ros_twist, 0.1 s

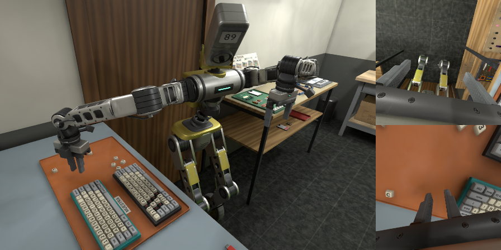R 59 -663 62, 0 0 -100, 77 64 0, 25. L 399 14 243, 0 0 -100, 0 -100 0, 110. Base. Camera 822 -720 619, -71 52 -47, 57 82 4

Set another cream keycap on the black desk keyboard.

right_twist: {linear: {x: -0.211, y: -0.144, z: -0.013}, angular: {x: -0.02, y: 0.02, z: -0.90}}
right_gripper: {position: 0.025}
left_twist: {linear: {x: 0.000, y: 0.000, z: 0.000}, angular: {x: 0.00, y: 0.00, z: 0.00}}
left_gripper: {position: 0.110}
cmd_vel: {linear: {x: 0.000, y: 0.000}, angular: {z: 0.00}}
